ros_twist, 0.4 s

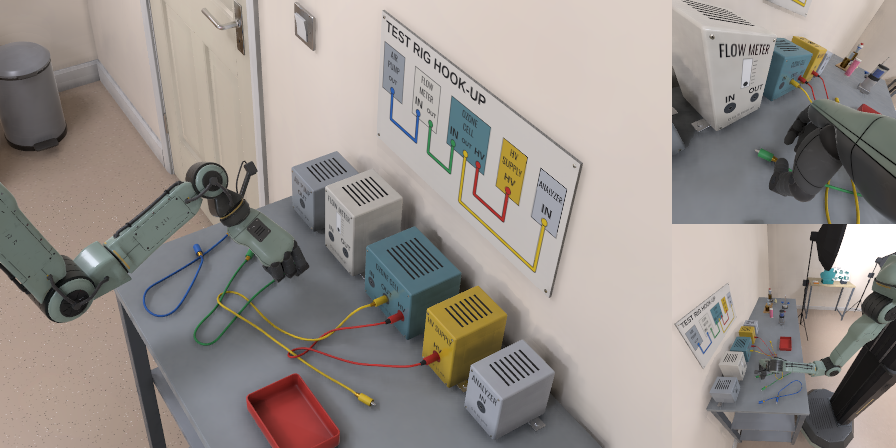R 638 -61 32, 26 6 -96, 22 -98 0, 15, tips 22 32 129, 23 80 130, 7 53 90, -13 48 80. Base. Camera -99 -1202 1366, 45 59 -67, 80 -60 1

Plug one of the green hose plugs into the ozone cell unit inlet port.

twist: {linear: {x: 0.031, y: 0.007, z: -0.030}, angular: {x: 0.00, y: 0.00, z: 0.00}}
gripper: {position: 0.015}
thumb: {thumb_x: 0.000, thumb_y: 0.000, thumb_z: 0.000}
index: {index_x: 0.000, index_y: 0.000, index_z: 0.000}
middle: {middle_x: 0.000, middle_y: 0.000, middle_z: 0.000}
ring: {ring_x: 0.000, ring_y: 0.000, ring_z: 0.000}
cmd_vel: {linear: {x: 0.000, y: 0.000}, angular: {z: 0.000}}
